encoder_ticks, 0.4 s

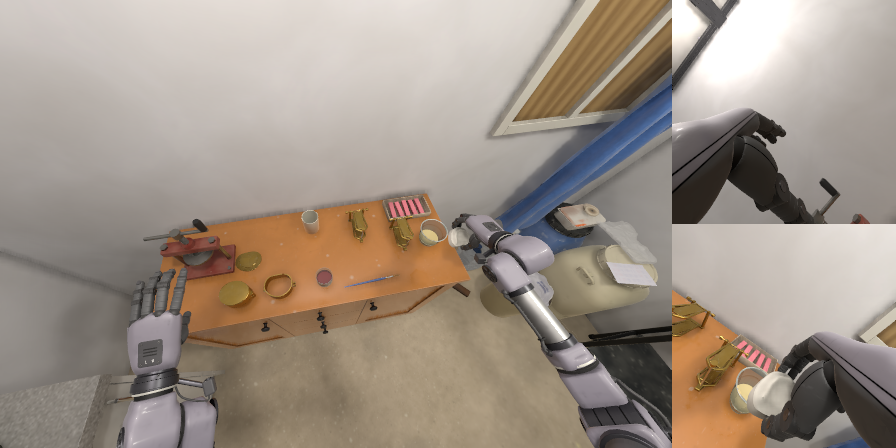R joints -7 48 109 31 -47 21, 511 -474 209, 25 -1 -97, 97 -3 25, 57, tips 15 7 124, 23 78 125, 5 79 125, -12 42 56, -28 39 51. L joints -32 12 139 -35 -14 29, 405 292 365, 86 16 -49, -51 20 -84, 96, tips 15 12 123, 26 -105 124, 5 -106 125, -16 -106 122, -40 -102 103. Torso joints 553. Base. Head -10 58. Camera 228 -11 852, 52 -9 -85, -17 -99 0
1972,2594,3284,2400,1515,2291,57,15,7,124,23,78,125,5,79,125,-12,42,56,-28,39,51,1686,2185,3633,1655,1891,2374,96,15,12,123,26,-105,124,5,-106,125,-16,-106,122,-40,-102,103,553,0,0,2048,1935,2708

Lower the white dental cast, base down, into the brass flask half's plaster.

1971,2597,3285,2402,1516,2293,42,16,22,123,22,71,124,5,72,124,-12,42,56,-27,39,51,1684,2189,3629,1631,1893,2401,96,15,12,123,26,-105,124,5,-106,125,-16,-106,122,-40,-102,103,553,-1,-36,2024,1936,2708
